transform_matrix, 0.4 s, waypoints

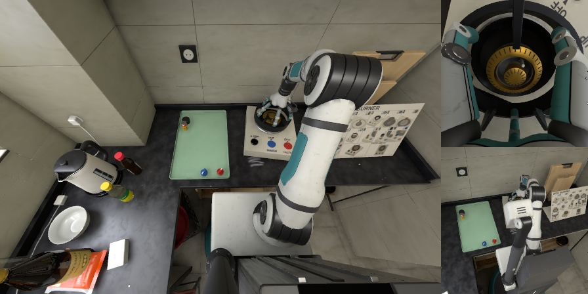R 627 -128 134, 1 4 -100, 44 90 4, 158, tips 0 -89 142, 87 -27 146, 54 75 146, -54 74 146, -87 -27 146. Base. Camera 13 185 759, 53 0 -85, -1 -100 0
matrix: -0.900 0.436 0.012 0.627 0.436 0.899 0.040 -0.128 0.007 0.041 -0.999 0.134; gripper: 0.158; thumb: 0.000 -0.089 0.142; index: 0.087 -0.027 0.146; middle: 0.054 0.075 0.146; ring: -0.054 0.074 0.146; little: -0.087 -0.027 0.146
base: 0.000 0.000 0.000

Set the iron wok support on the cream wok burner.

matrix: -0.900 0.436 0.011 0.624 0.436 0.900 0.013 -0.130 -0.004 0.017 -1.000 0.136; thumb: 0.000 -0.141 0.096; index: 0.139 -0.044 0.089; middle: 0.083 0.119 0.089; ring: -0.084 0.119 0.089; little: -0.139 -0.043 0.089
